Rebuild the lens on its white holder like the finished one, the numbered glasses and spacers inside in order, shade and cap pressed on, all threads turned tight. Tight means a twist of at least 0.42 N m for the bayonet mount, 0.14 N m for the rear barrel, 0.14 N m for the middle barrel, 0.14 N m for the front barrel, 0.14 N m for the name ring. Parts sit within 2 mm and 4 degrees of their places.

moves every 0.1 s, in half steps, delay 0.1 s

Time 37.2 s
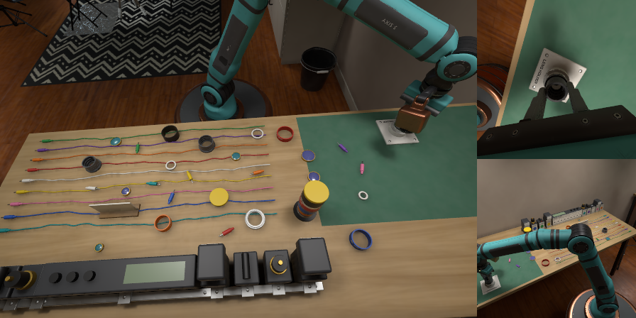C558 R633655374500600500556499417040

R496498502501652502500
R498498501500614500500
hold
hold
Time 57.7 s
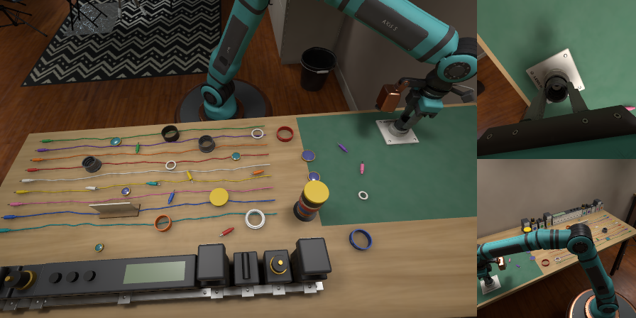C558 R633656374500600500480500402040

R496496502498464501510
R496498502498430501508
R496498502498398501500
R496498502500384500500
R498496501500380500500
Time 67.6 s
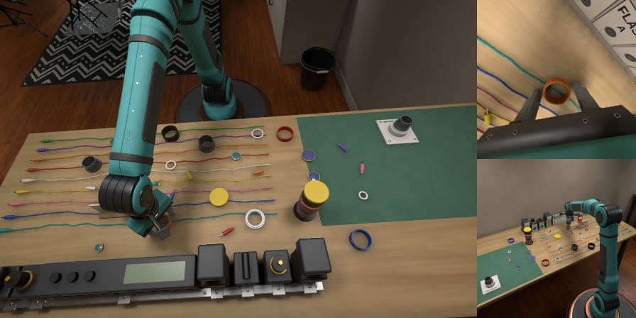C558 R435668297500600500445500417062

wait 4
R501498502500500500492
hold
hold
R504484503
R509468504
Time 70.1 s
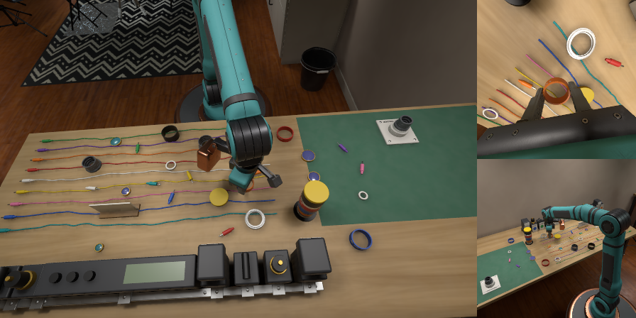C558 R500655322495600502452499412046

R646486560503494501500
R646486560503494501500
R647486562503494501500
R647486562503494501500
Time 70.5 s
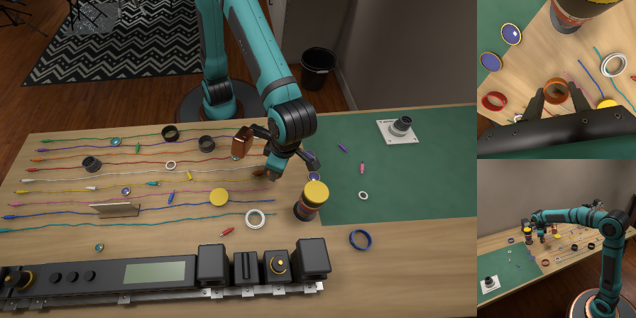C558 R522653330494600502455499411046

R647484562501494502500
R646484560501494502500
R646484560501494502500
R646484560503494501500
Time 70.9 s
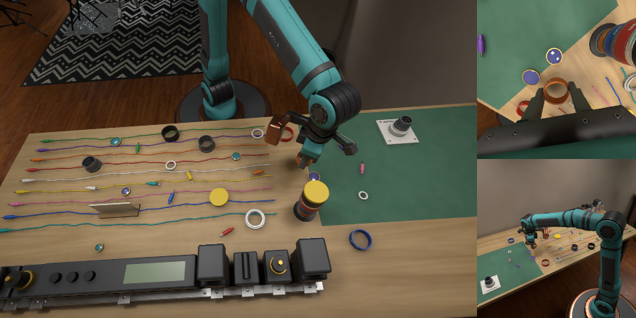C558 R545651339492600503457499410046

R646484560503494501500
R647484562
R647486562501496502500
R647484562501494502500
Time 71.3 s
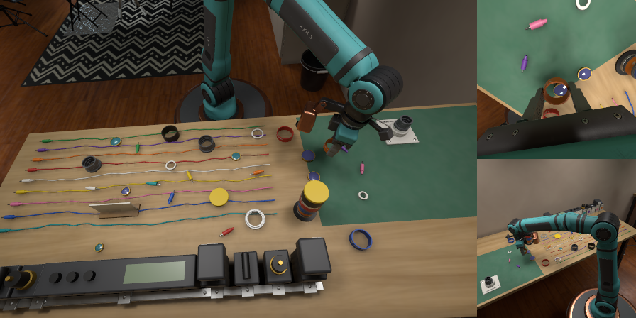C558 R567649348491600503460500408046

R647484562
R646484560503494501500
R644486561503494501500
R644486561503494501500
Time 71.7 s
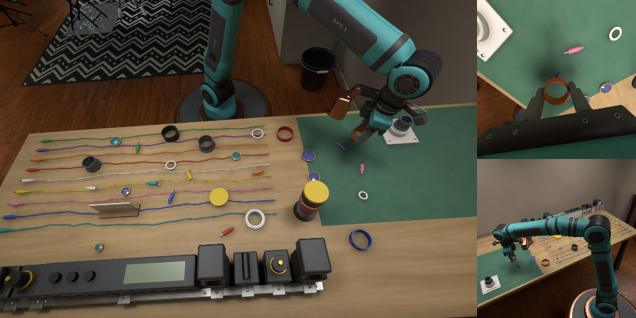C558 R589647357489599504462499407046

R647486562501494502500
R644484561501494502500
R639486559501494502500
R628490556
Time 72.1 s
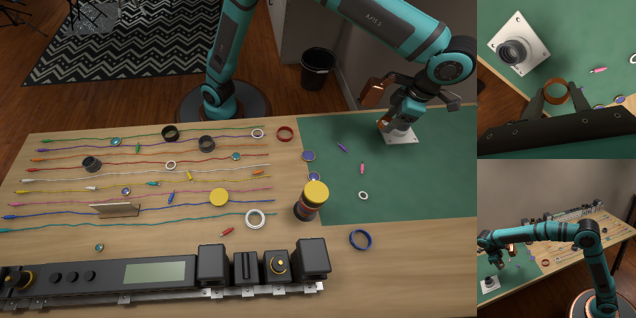C558 R612645365488599504465499406046

R607502547503496501500
R586514538
R556524524
R531524515
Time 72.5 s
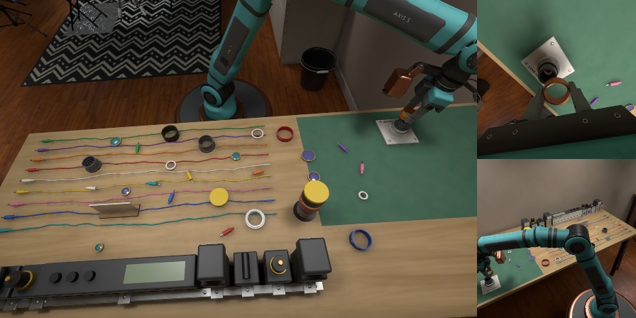C558 R630645372487599504467500405046

hold
R503508505
hold
hold
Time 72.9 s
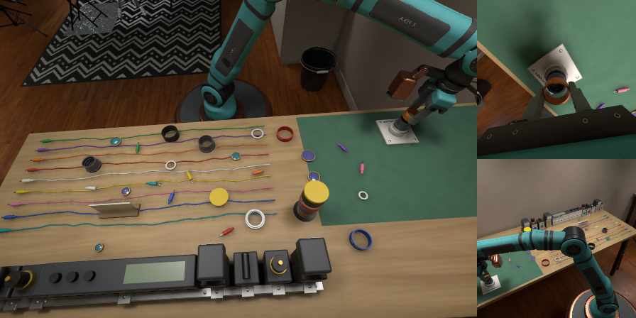C558 R634649374487599505468500405046

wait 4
R496496502
hold
hold
R496498502
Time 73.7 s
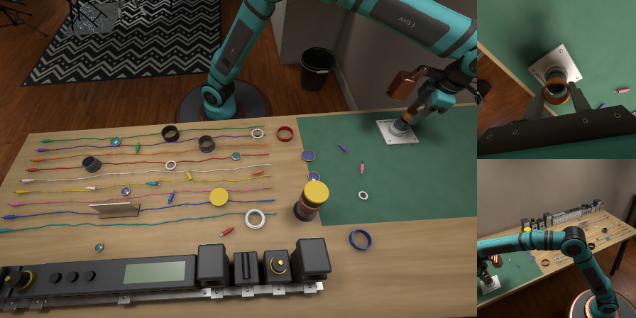C558 R634649374487599505468500405046

R496502502
R496506502
R498508501
R496508502
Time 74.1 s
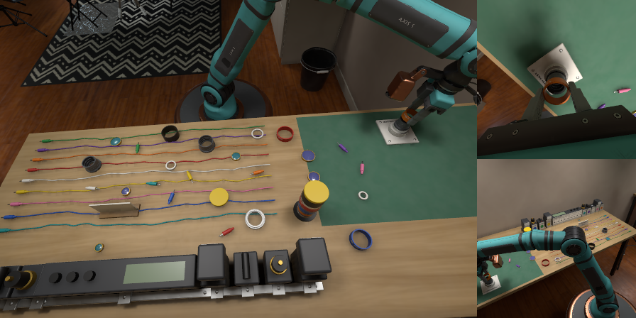C558 R634650374487599505468500405046

hold
R495502503
R495502503499500498500
R495504503498500496500
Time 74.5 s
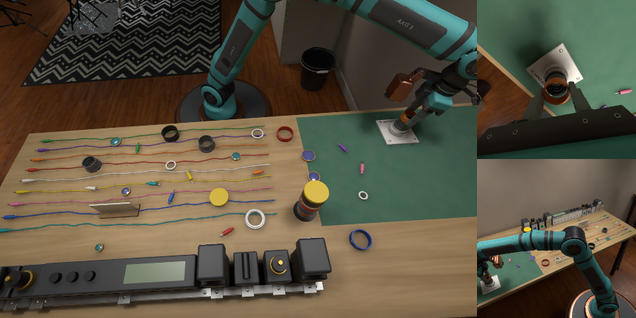C558 R633651374487599505468500405046

R495504503496500493500
R496506502494500489500
R496506502494500485500
R496506502494500485500
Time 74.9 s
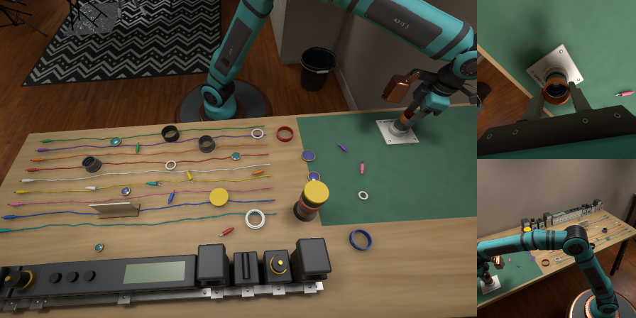C558 R633652374491600503468500405046

R496504502494500485500
R498506501496500488500
R498508501
R498512501
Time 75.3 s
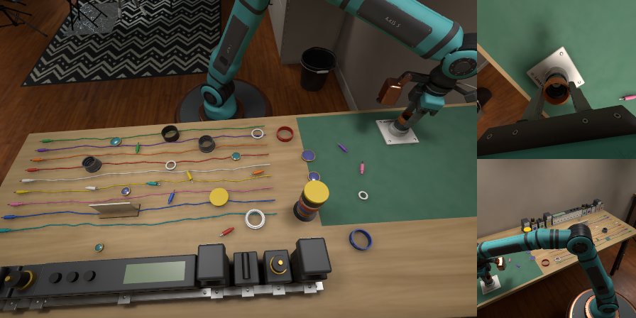C558 R633653374499600500468500405046

R498512501499500498500
R498512501
R498510501
R496510502
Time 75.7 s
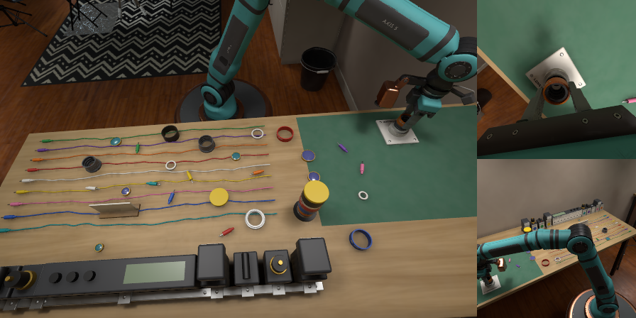C558 R633655374500600500468500405046

R496510502
R498508501
hold
hold
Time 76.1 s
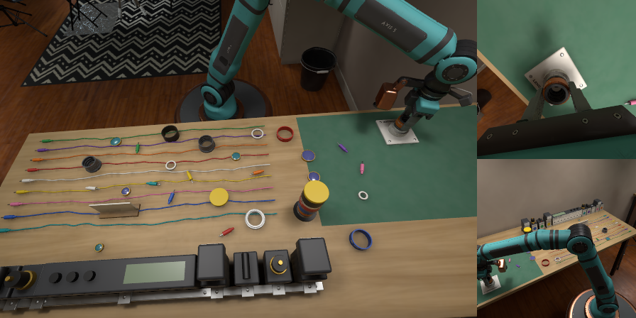C558 R633657374500600500468500405046

hold
hold
R498498501500500500510
hold
hold
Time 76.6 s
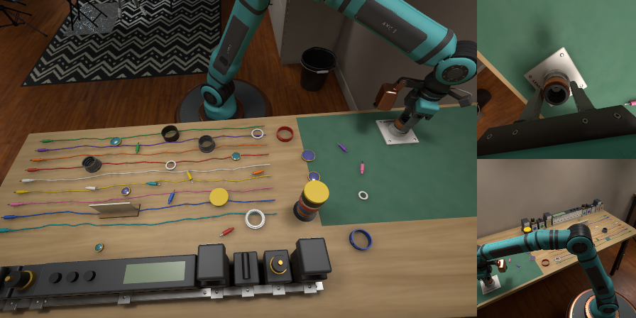C558 R633657374500600500468500405056

hold
R497496504
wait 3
R498482501
R498464501
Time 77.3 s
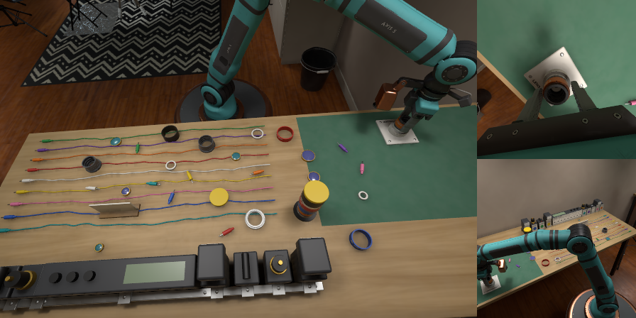C558 R633658374500600500468500405056

R498432501
R494408501
R484400495500502500500
R465410489500504500500
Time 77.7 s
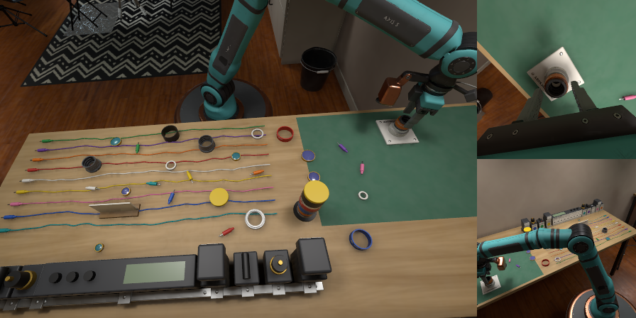C558 R633650374500600500468500405056

R440436478500508500500
R414462467500510500500
R388484456500514500500
R369498450500518500500
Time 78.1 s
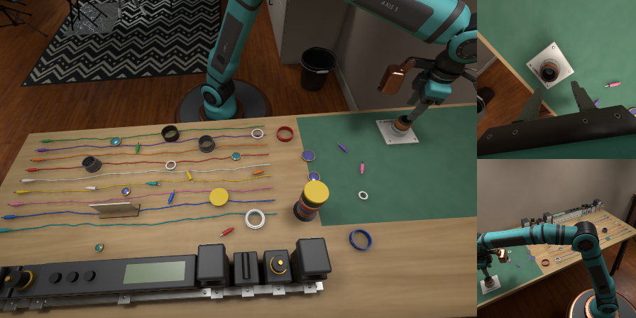C558 R626639371500600500465500406056

R357506445500520500500
R352508444498522501500
R352508444498522501500
R350508445498520501500
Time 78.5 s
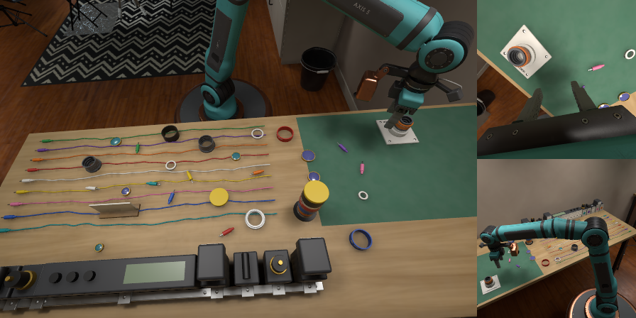C558 R606640363500600501456501410056

R349510443498520501500
R351510442500518500500
R351510442500520500500
R351510442500520500500
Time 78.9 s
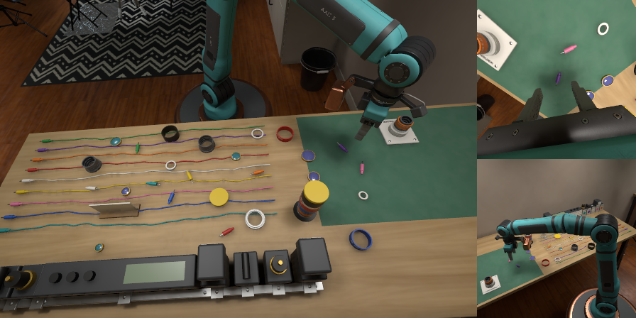C558 R583642355501600500447500415056

R349510443498520501500
R349510443499518503500
R350510445499518503500
R351510442499518503500
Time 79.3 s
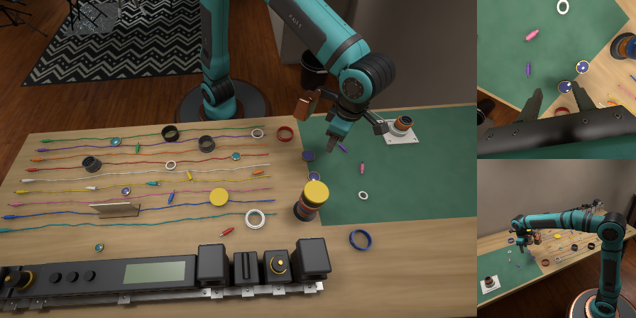C558 R561644346501600500438501421056

R351510442498520501500
R351508442498520501500
R351510442498520501500
R351510442501518502500
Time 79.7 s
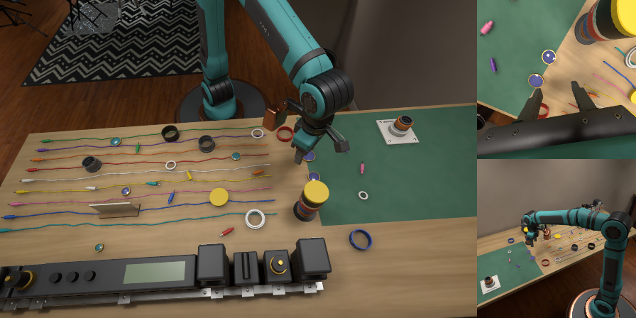C558 R538646337501600500431501428056

R350510440501518502500
R348510441501518502500
R348510441498520501500
R349510443498520501500
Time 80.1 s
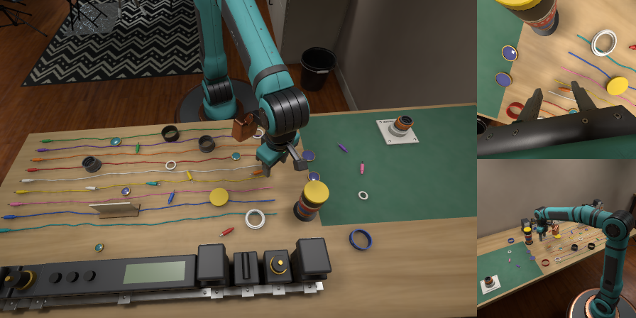C558 R513648328501600501423501436056

R351510442498520501500
R351510442499520503500
R350510440499520503500
R350510440499518503500
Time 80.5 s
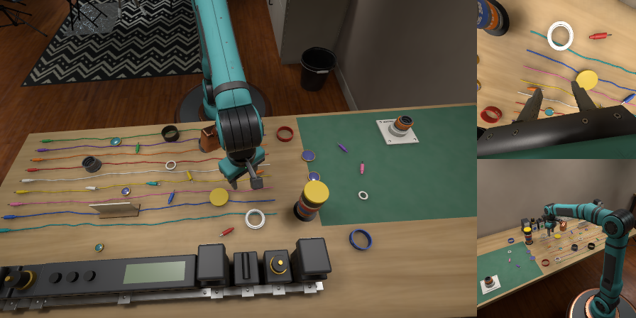C558 R493649320501600500418501443056

R350510440498518501500
R350512440498518501500
R350510440498520501500
R350510440498520501500
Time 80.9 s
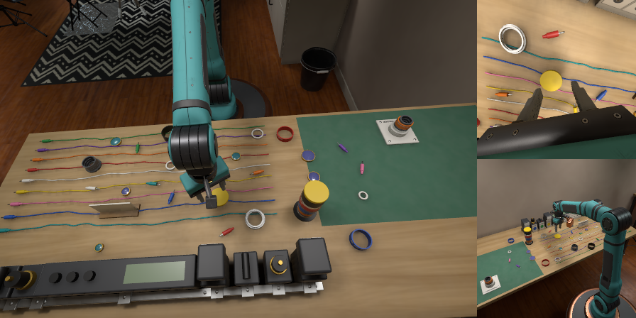C558 R470651312501600500413501451056

R350512440501520502500
R351510439501518502500
R351512439501518502500
R352510441498518501500
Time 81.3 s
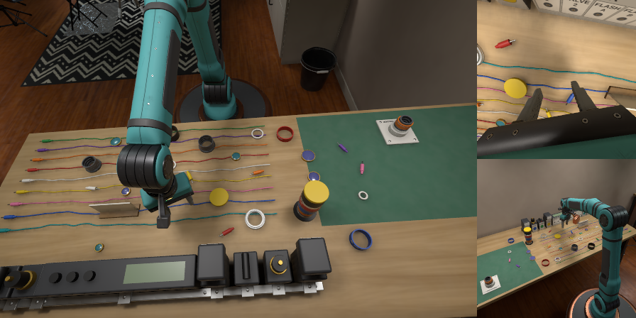C558 R448653303501600500408501460056

R351510442498520501500
R351510442498520501500
R351510442499520503500
R352512441501518502500
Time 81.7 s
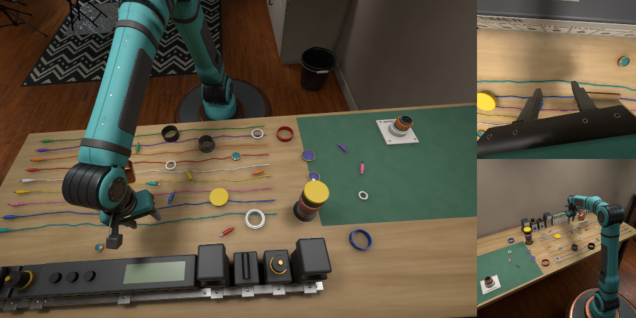C558 R425655294501600500405501470056

R358512443501518502500
R365514448498518501500
R388522456498516501500
R411530466498512501500
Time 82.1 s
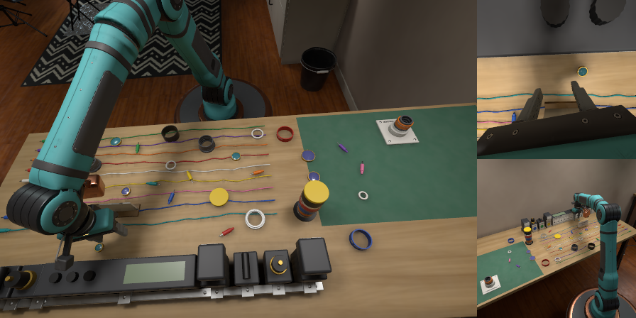C558 R403657285501600501402501479056

R443532478
R468530488
R486520496
hold
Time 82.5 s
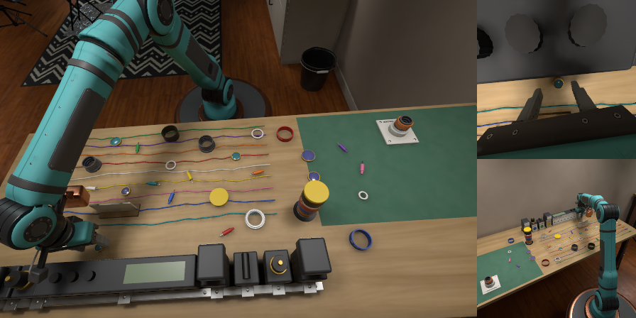C558 R391662281501600500401501484056

hold
R501498502
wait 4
R505496502
hold
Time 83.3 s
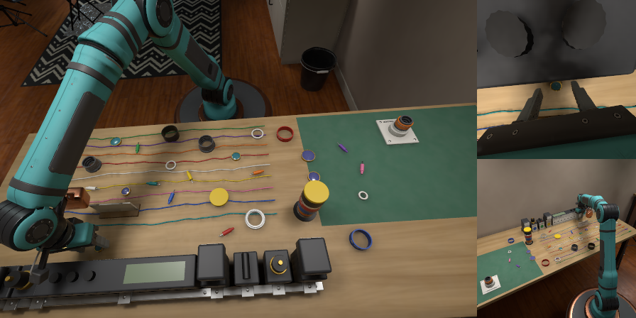C558 R390664281500600500401500484056

hold
hold
hold
R501502502500500500482
R503508501
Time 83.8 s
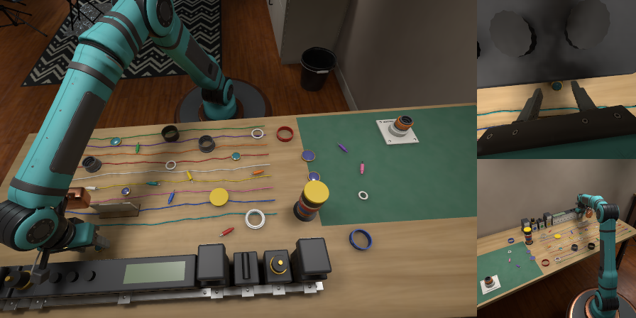C558 R391664281500600500401500484056

R503516501
R503520501
R503518501
R501514502
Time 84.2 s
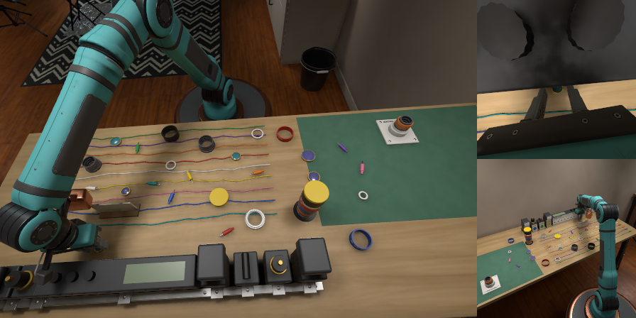C558 R391666281500600500401500484038

hold
hold
hold
hold
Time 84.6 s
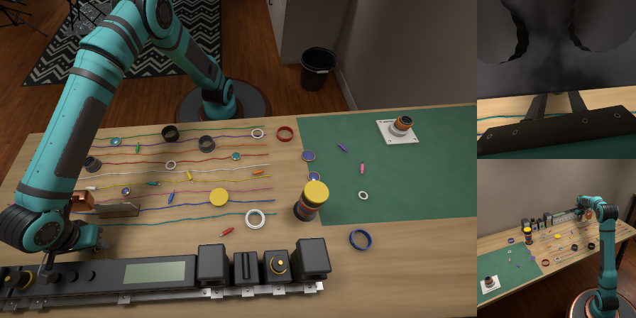C558 R391668281500600500401500484038

R501488502
R501478502
R501470502
R503472501
R503478501
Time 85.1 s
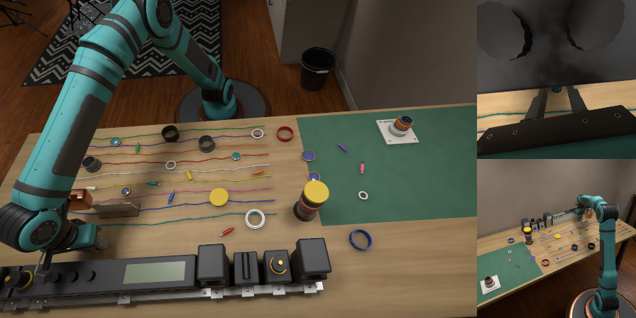C558 R391666281500600500401500484038

hold
R501492502
hold
hold
R501484502
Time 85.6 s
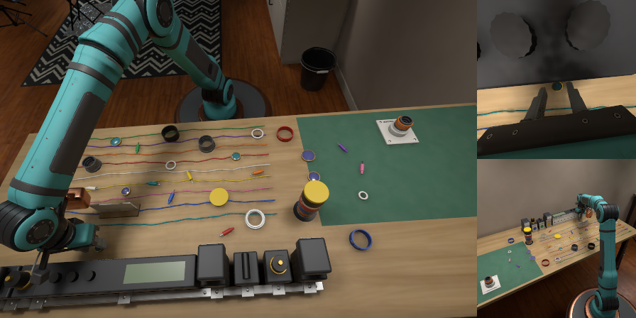C558 R391664281500600500401500484038

R503470501
R503446501
R502428504
R502416504
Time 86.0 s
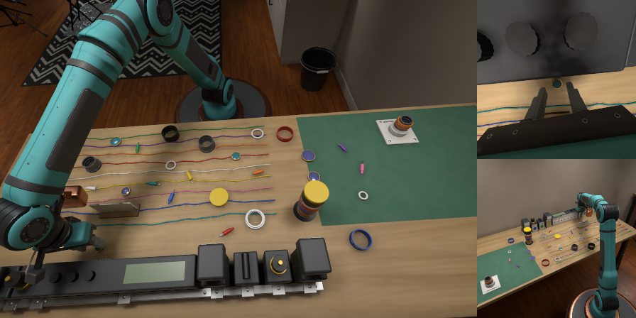C558 R391660280500600500401500484038

R501412502
R501420502
R501430502
R501446502
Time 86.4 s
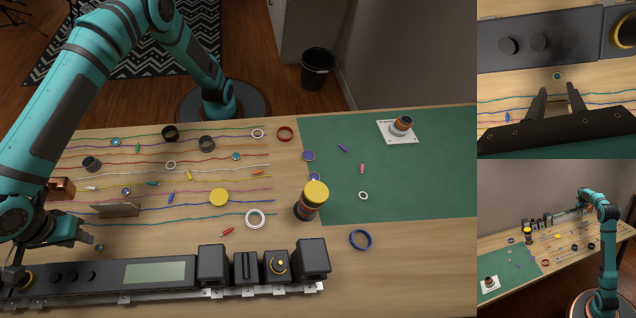C558 R391647281500600500401500484038

R503460501
hold
hold
hold
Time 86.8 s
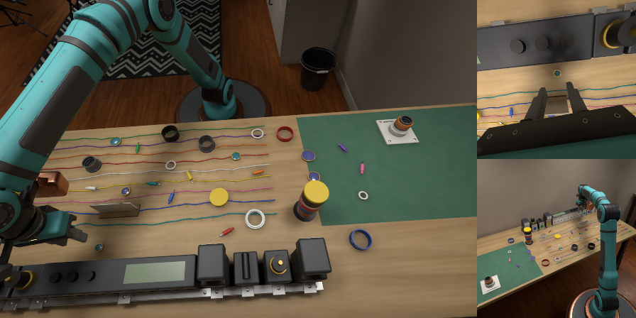C558 R391642281500600500401500484038

hold
R501496502
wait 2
R501502502
R502510504
R502534504
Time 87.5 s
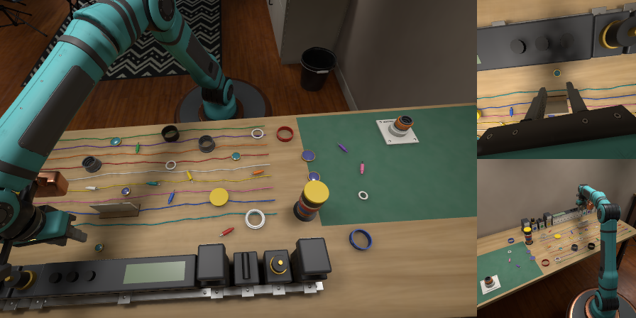C558 R391642281500600500401500484038

R500556504
R500580504
R499590503
R499586503
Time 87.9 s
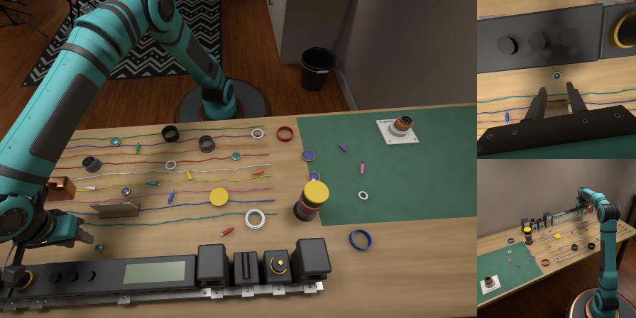C558 R391650281500600500401500484038

R500574504
R500554504
R502534504
R502518504
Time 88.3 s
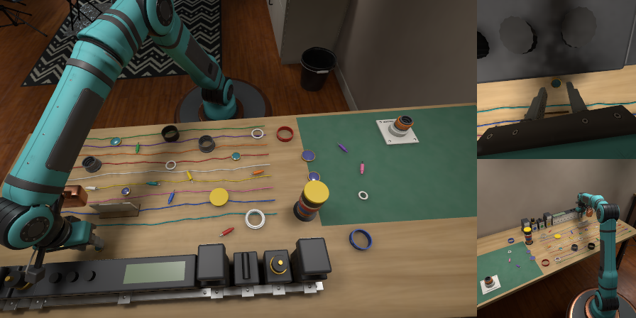C558 R391662281500600500401500484038

hold
hold
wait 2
R502502499
R502508499
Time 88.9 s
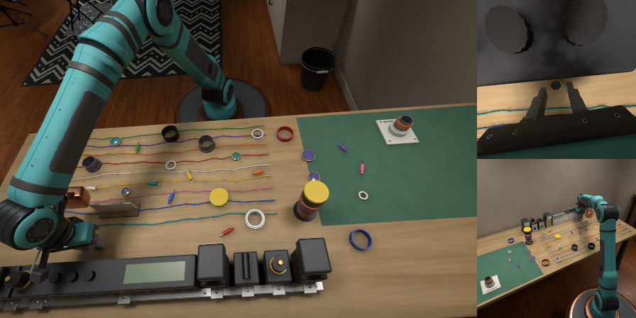C558 R391664281500600500401500484038

R502516499
R503520501
R503518501
R503514501
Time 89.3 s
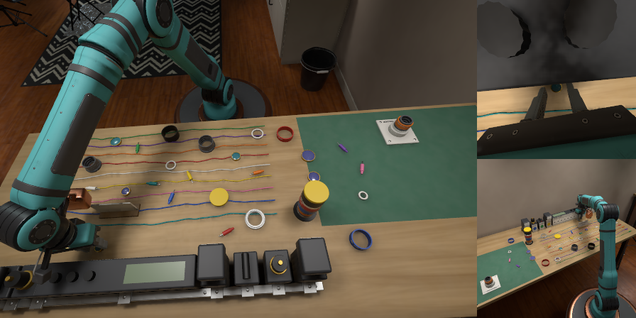C558 R391666281500600500401500484038

hold
hold
hold
hold
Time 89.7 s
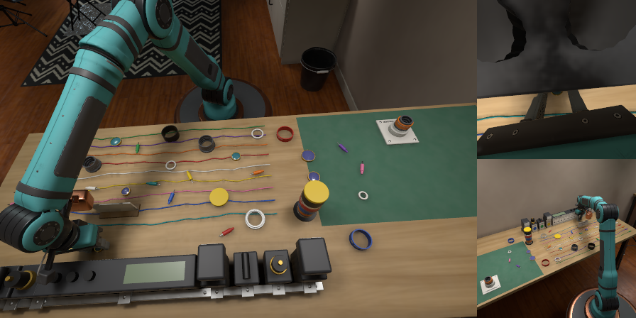C558 R391668281500600500401500484038

R501486502
R501476502
R501470502
R502472504
R501480502
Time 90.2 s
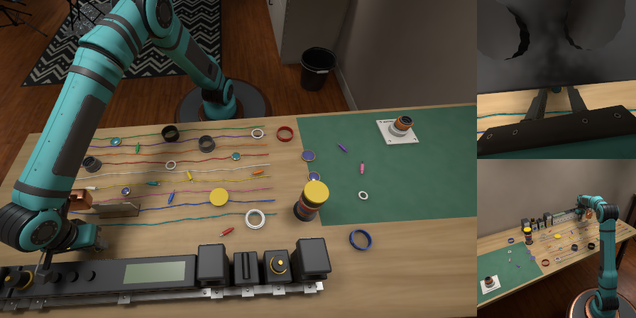C558 R391666281500600500401500484038

hold
hold
hold
hold
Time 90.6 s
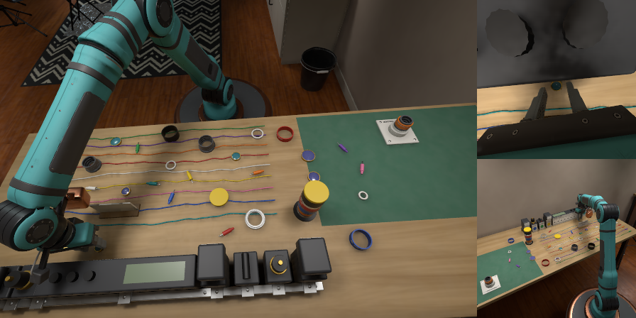C558 R391664281500600500401500484038

R503484501
R503468501
R504446503
R502428504
R502416504
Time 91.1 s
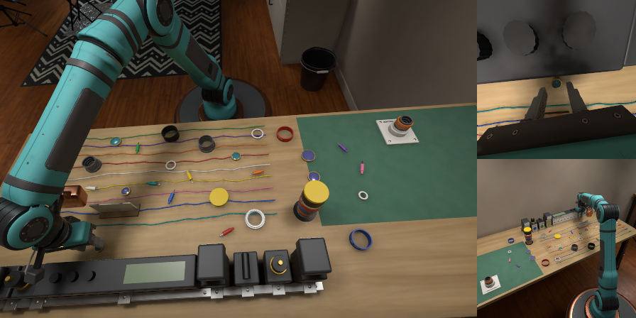C558 R391659281500600500401500484038

R501412502
R501420502
R501430502
R501446502
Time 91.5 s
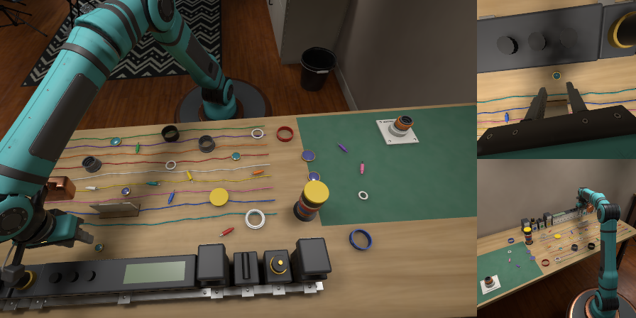C558 R391647281500600500401500484038

R501462502
R501476502
hold
hold
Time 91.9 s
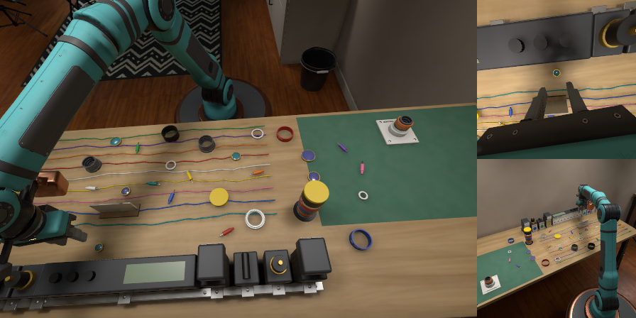C558 R391641281500600500401500484038

hold
hold
R503502501
R503512501
R504534503
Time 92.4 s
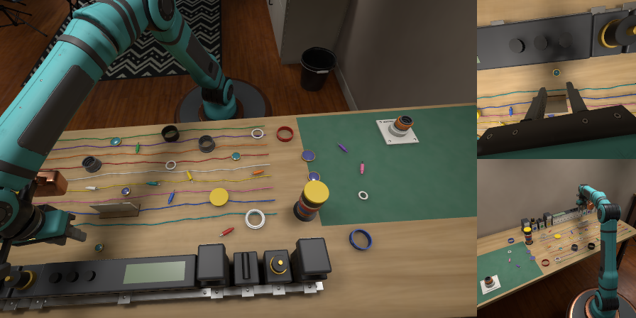C558 R391641281500600500401500484038

R502558504
R502580504
R501590502
R501586502
